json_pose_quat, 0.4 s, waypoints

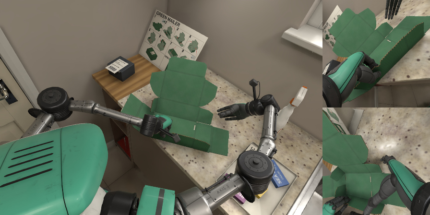R 564 -403 1013, -26 87 -41, 71 -12 -70, 96, tips 15 -36 107, 21 130 107, 4 130 108, -12 131 104, -30 124 85. L 438 -176 962, 4 -1 -100, -94 34 -4, 0, tips 17 -39 124, 21 -52 125, 6 -49 124, -12 -45 121, -28 -49 109. Base. Camera -49 -207 1708, 65 7 -76, 17 -98 5
{"right": {"position": [0.564, -0.403, 1.013], "rotation": [0.531, -0.740, -0.398, -0.110], "gripper": 0.096, "thumb": [0.015, -0.036, 0.107], "index": [0.021, 0.130, 0.107], "middle": [0.004, 0.130, 0.108], "ring": [-0.012, 0.131, 0.104], "little": [-0.030, 0.124, 0.085]}, "left": {"position": [0.438, -0.176, 0.962], "rotation": [0.012, -0.576, 0.817, -0.014], "gripper": 0.000, "thumb": [0.017, -0.039, 0.124], "index": [0.021, -0.052, 0.125], "middle": [0.006, -0.049, 0.124], "ring": [-0.012, -0.045, 0.121], "little": [-0.028, -0.049, 0.109]}, "base": [0.000, 0.000, 0.000]}

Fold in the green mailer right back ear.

{"right": {"position": [0.572, -0.407, 1.008], "rotation": [0.563, -0.743, -0.347, -0.101], "thumb": [0.015, -0.036, 0.106], "middle": [0.004, 0.131, 0.108], "little": [-0.031, 0.125, 0.084]}, "left": {"position": [0.438, -0.177, 0.952], "rotation": [0.010, -0.576, 0.818, -0.009], "thumb": [0.019, -0.071, 0.108], "index": [0.019, -0.034, 0.117], "middle": [0.005, -0.041, 0.120], "ring": [-0.012, -0.043, 0.120]}}
